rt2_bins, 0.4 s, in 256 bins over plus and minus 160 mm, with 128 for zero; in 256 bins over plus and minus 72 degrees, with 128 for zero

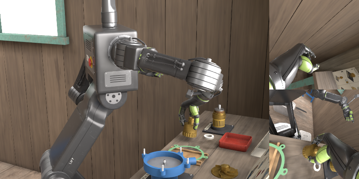R 306 -166 71, 2 1 -100, -34 94 0, 48, tips 16 15 125, 24 75 125, 6 79 126, -10 43 56, -22 42 51. L 391 316 192, 69 -71 -15, -70 -71 12, 13, tips 15 -27 124, 15 -66 125, 6 -44 74, -10 -40 65, -22 -39 59. Base. Camera -317 -1534 641, 26 93 -27, 96 -28 -2

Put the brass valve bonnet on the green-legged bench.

0 129 127 115 128 128 128 168 128 128 128 128 128 128 128 128 128 128 128 128 128 128 128 157 61 106 144 136 118 210 128 128 128 128 128 128 128 128 128 128 128 128 128 128 128 128 128 128
